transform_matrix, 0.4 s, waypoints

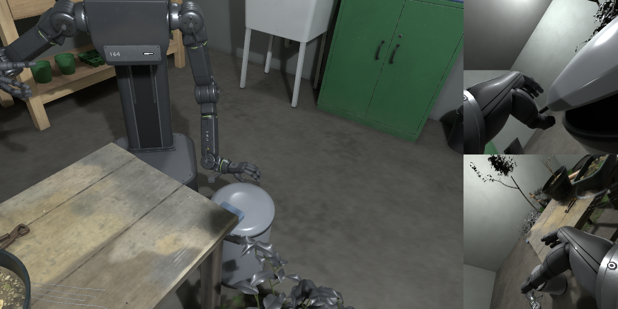R 400 -249 881, -5 99 -9, 96 2 -29, 81, tips 13 -10 103, 18 89 104, 3 90 105, -11 90 102, -24 88 86. L 373 429 388, 42 71 -57, -36 -44 -82, 50, tips 13 -8 104, 18 -71 105, 3 -71 105, -10 -71 103, -24 -73 91. Camera 1313 146 1292, -77 15 -62, 16 99 5
right matrix: 0.282 0.958 -0.053 0.400 0.105 0.024 0.994 -0.249 0.953 -0.286 -0.094 0.881; gripper: 0.081; thumb: 0.013 -0.010 0.103; index: 0.018 0.089 0.104; middle: 0.003 0.090 0.105; ring: -0.011 0.090 0.102; little: -0.024 0.088 0.086
left matrix: 0.832 -0.361 0.420 0.373 -0.549 -0.442 0.709 0.429 -0.071 -0.821 -0.566 0.388; gripper: 0.050; thumb: 0.013 -0.008 0.104; index: 0.018 -0.071 0.105; middle: 0.003 -0.071 0.105; ring: -0.010 -0.071 0.103; little: -0.024 -0.073 0.091

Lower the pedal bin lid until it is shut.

right matrix: 0.281 0.958 -0.053 0.400 0.106 0.024 0.994 -0.250 0.954 -0.285 -0.094 0.881
left matrix: 0.836 -0.335 0.434 0.373 -0.548 -0.474 0.689 0.429 -0.025 -0.814 -0.580 0.377; gripper: 0.049; index: 0.017 -0.070 0.105; little: -0.024 -0.074 0.092
